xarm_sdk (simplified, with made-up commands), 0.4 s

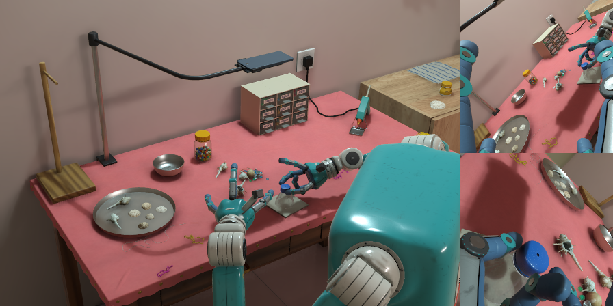R 407 -323 62, 73 61 -31, 63 -77 -2, 40, tips 0 -26 123, 96 0 108, 0 26 123, 17 0 79. L 379 90 293, 31 -95 -7, -94 -31 16, 126, tips 0 73 123, 73 0 123, 0 -73 123, -73 0 123. Camera -106 1186 1106, 36 -78 -50, -91 -42 0
right.set_servo_cartesian([407.1, -323.5, 62.2, -177.0, -71.9, 36.6])
right.set_gripper_position(267)
right.move_thumb(0.0, -26.5, 123.0)
right.move_index(95.7, 0.0, 108.2)
right.move_middle(0.0, 26.5, 123.4)
right.move_ring(17.4, 0.0, 79.1)
left.set_servo_cartesian([378.9, 90.3, 292.9, 114.3, -80.2, -6.2])
left.set_gripper_position(850)
left.move_thumb(0.0, 72.7, 123.1)
left.move_index(72.8, 0.0, 123.1)
left.move_middle(0.0, -72.8, 123.1)
left.move_ring(-72.8, 0.0, 123.1)

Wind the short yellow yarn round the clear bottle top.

right.set_servo_cartesian([396.8, -331.6, 89.0, -177.0, -71.9, 36.6])
right.move_thumb(0.0, -27.1, 123.0)
right.move_index(98.2, 0.0, 105.7)
right.move_middle(0.0, 26.3, 123.4)
right.move_ring(17.4, 0.0, 79.0)
left.set_servo_cartesian([379.2, 90.3, 292.8, 114.4, -80.2, -6.2])
